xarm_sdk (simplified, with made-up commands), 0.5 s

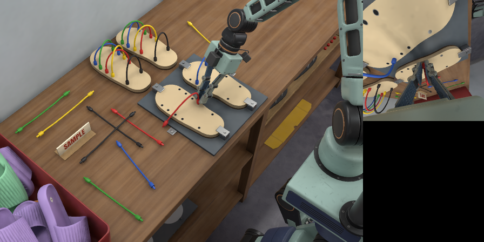R 495 -12 60, 13 45 -88, -96 29 1, 10. Base. Camera -46 761 1191, 38 -46 -80, -77 -63 0
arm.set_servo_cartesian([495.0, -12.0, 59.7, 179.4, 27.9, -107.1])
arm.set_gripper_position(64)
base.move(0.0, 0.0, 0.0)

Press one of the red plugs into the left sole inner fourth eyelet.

arm.set_servo_cartesian([492.7, -11.2, 45.6, 179.3, 27.6, -107.1])
arm.set_gripper_position(0)
base.move(-0.1, 0.0, 0.0)
